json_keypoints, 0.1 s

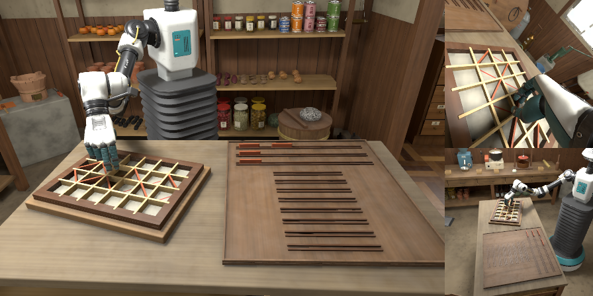R 589 -480 76, 1 0 -100, 97 -25 1, 13, tips 15 32 124, 21 59 125, 4 60 125, -9 38 59, -21 38 55. Base. Camera 1367 -602 531, -74 46 -50, 54 84 -3
{"arm": {"points": [587.6, -480.4, 196.0, 572.8, -475.9, 75.9, 604.6, -484.2, 76.2], "thumb": [15.1, 31.6, 124.4], "index": [21.3, 59.4, 125.0], "middle": [4.0, 59.5, 124.7], "ring": [-9.4, 38.0, 58.7], "little": [-20.9, 37.8, 54.5]}, "base": [0.0, 0.0, 0.000]}

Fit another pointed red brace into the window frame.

{"arm": {"points": [605.5, -424.0, 195.0, 591.5, -416.7, 74.9, 621.5, -430.9, 75.1], "thumb": [15.0, 31.5, 124.3], "index": [21.3, 59.3, 125.0], "ring": [-9.5, 38.0, 58.7], "little": [-20.3, 38.1, 54.7]}, "base": [0.0, 0.3, 0.000]}
